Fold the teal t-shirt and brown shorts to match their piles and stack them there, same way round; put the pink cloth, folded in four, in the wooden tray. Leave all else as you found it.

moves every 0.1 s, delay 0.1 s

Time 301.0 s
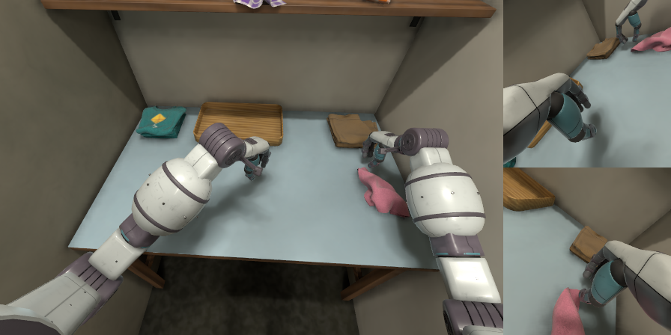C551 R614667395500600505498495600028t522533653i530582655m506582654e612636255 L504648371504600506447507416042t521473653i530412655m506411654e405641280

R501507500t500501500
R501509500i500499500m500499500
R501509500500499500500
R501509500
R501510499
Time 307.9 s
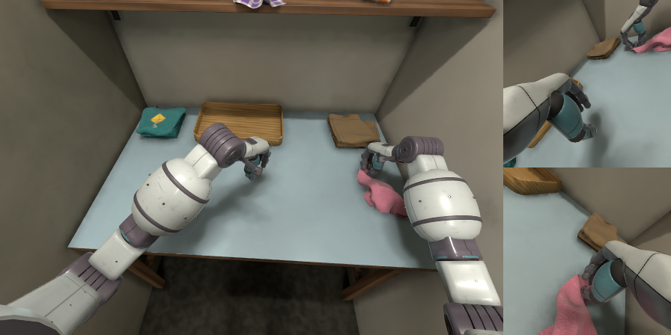C551 R615677390500600497497503600015t521540653i530576654m506576654e612637254 L504648370504600506447507416042t521473653i530412655m506411654e405641280

R500501497t500495500i500504500m500503500
R501501497
R501500498501500500500t500496500i500504500m500504500
R500500498t500496501
R500501498t500495501i499504501m500504500
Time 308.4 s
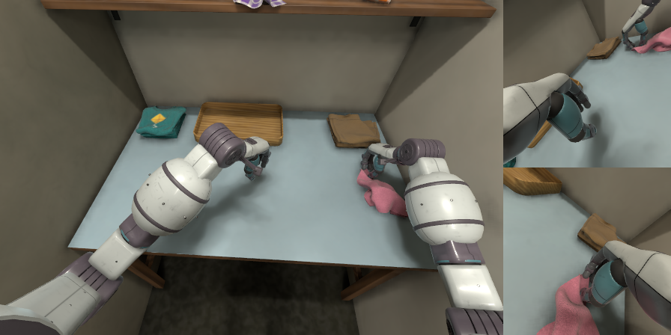C551 R615677388500600498497502600025t521535653i530581654m506581654e613637251 L504648370504600506447507416042t521473653i530412655m506411654e405641280

R500500498t501495501i499504501
R500500497501500500500t501494500i500505500m500503500
Rt501494500i500505500
R500501498501500500500i500504500m500502500
R500501498503500500500
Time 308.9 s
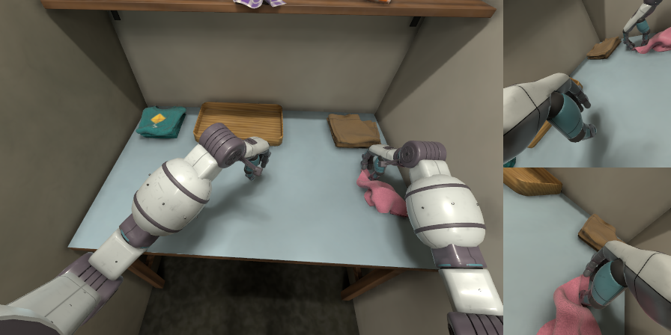C551 R615677387500600500497500600037t522529653i530587655m506585654e613638250 L504648370504600506447507416042t521473653i530412655m506411654e405641280

R500502498504500500500t500499500i500499500
R500502499504500500500t500503500m500499500
Rt500508499i500495499m500498499
Rt500513498i500493499m500496499
R500503500501499500500t501513497i500493498m500496499
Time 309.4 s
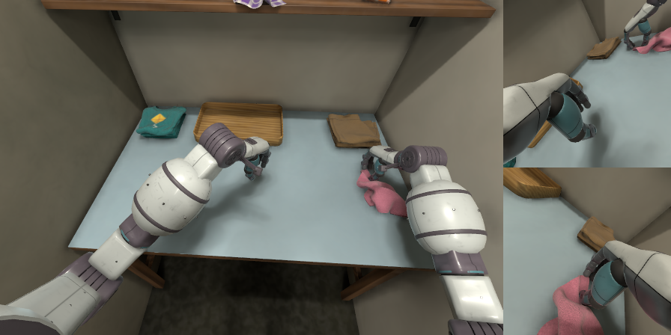C551 R615677387500600504497496600029t522534652i529583654m506583654e612639247 L504648371504600506447507416042t521473653i530412655m506411654e405641280

Rt500507499
R500501500t500501500i500499500
Rt499497501i500502501m500500501
hold
Rt499496501
hold
R500501500
R500501501t500496501i500501501
R500502502
